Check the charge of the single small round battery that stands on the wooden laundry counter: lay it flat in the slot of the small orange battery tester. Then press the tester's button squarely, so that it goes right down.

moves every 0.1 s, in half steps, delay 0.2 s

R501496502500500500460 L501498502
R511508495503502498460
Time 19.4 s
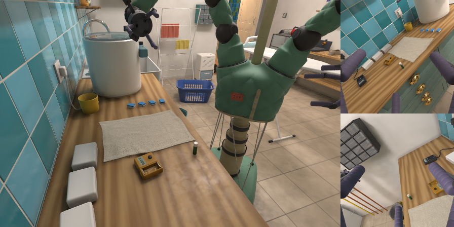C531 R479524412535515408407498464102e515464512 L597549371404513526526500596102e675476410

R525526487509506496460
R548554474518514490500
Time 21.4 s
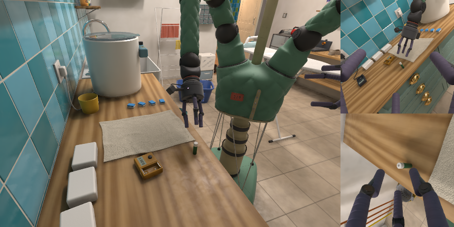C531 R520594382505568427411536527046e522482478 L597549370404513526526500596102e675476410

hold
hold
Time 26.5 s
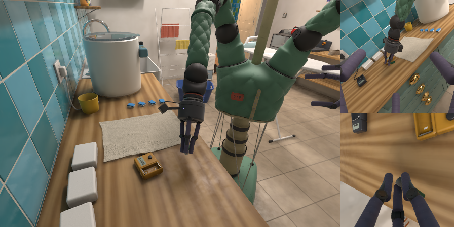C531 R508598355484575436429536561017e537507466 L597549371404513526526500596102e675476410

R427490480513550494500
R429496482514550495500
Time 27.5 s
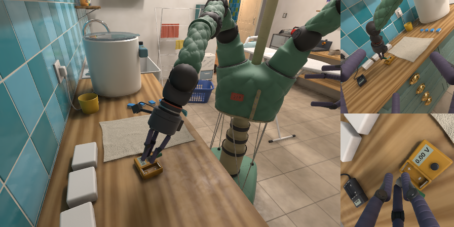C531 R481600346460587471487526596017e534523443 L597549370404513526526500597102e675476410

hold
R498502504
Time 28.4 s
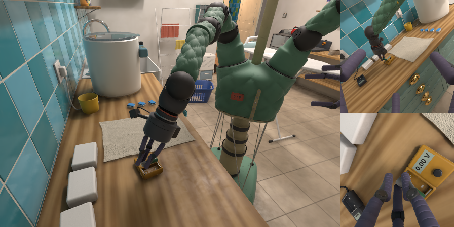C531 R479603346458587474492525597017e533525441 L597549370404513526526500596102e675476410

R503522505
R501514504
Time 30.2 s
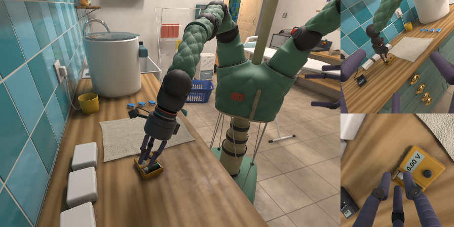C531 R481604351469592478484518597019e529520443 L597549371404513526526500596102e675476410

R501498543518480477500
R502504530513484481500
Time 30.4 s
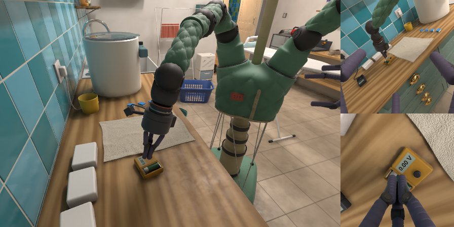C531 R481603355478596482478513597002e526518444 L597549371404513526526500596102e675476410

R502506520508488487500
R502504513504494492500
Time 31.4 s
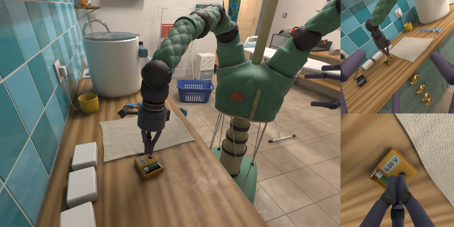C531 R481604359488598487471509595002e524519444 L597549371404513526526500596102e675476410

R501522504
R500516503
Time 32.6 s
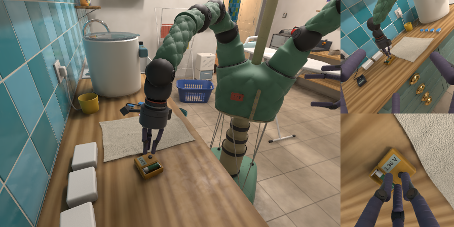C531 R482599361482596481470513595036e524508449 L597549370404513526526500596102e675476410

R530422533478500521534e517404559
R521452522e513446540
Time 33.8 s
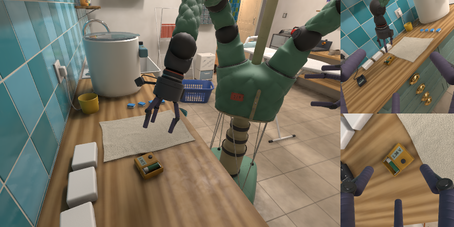C531 R488585366470590469468521592080e527488460 L597549371404513526526500596102e675476410

hold
hold
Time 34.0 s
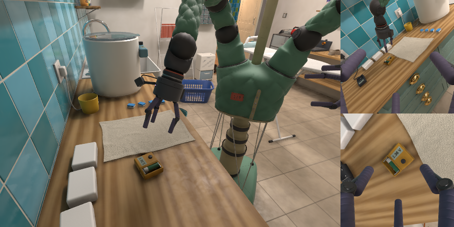C531 R488585366470590469468521592080e527488460 L597549371404513526526500596102e675476410

done
